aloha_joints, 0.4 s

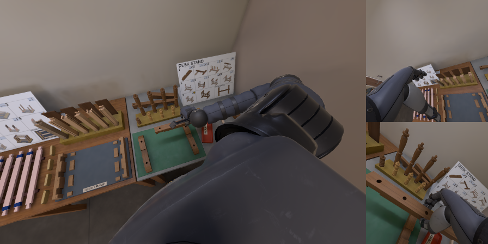R joints 12 64 -63 127 -2 -73 97, 362 -286 154, 1 0 -100, 93 -38 1, 25, tips 15 25 124, 23 65 125, 6 65 125, -10 42 56, -22 41 51. L joints 100 47 -66 101 73 -97 49, 562 217 616, 0 0 -100, -100 0 0, 96, tips 15 12 123, 21 -106 124, 4 -106 125, -13 -107 122, -28 -104 102. Torso joints 911. Base. Head -41 62. Camera 100 -43 801, 36 -31 -88, -65 -76 0
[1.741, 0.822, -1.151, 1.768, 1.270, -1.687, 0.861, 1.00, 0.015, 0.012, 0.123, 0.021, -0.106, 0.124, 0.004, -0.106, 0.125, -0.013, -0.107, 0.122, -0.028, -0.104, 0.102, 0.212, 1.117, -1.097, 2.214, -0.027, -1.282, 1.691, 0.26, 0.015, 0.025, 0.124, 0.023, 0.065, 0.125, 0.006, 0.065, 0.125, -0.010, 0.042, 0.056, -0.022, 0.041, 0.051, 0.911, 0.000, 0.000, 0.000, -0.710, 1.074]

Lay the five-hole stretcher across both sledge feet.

[1.742, 0.822, -1.151, 1.767, 1.271, -1.688, 0.861, 1.00, 0.015, 0.012, 0.123, 0.021, -0.106, 0.124, 0.004, -0.106, 0.125, -0.013, -0.107, 0.122, -0.028, -0.104, 0.102, 0.234, 0.809, -1.195, 2.090, -0.166, -1.427, 1.657, 0.10, 0.016, 0.038, 0.121, 0.022, 0.058, 0.123, 0.006, 0.060, 0.123, -0.010, 0.042, 0.056, -0.021, 0.041, 0.051, 0.911, 0.000, 0.000, 0.000, -0.708, 1.073]
